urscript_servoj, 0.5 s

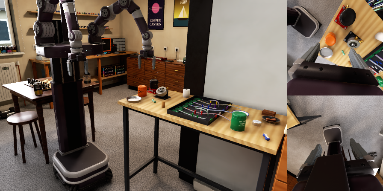R joints -18 21 29 119 0 11 18, 336 -98 217, 0 0 -100, 0 -100 0, 94. L joints 27 45 8 98 1 30 -85, 436 382 215, 0 -1 -100, 83 55 -1, 94. Torso joints 893. Base. Camera 1581 -633 486, -72 62 -31, 65 76 1
servoj([-0.3171, 0.3673, 0.5083, 2.0686, 0.0021, 0.1972, 0.3150]) # right
rq_move(0) # right
servoj([0.4783, 0.7775, 0.1447, 1.7055, 0.0201, 0.5203, -1.4830]) # left
rq_move(0) # left
set_torso([0.893])
set_base([0.000, 0.000, 0.0000])

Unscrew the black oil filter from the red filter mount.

servoj([-0.3168, 0.3679, 0.5083, 2.0682, -0.0002, 0.1978, 0.3170]) # right
servoj([0.7000, 1.0240, 0.1448, 1.4584, 0.0128, 0.5187, -2.6891]) # left
set_base([0.000, 0.000, 0.0003])
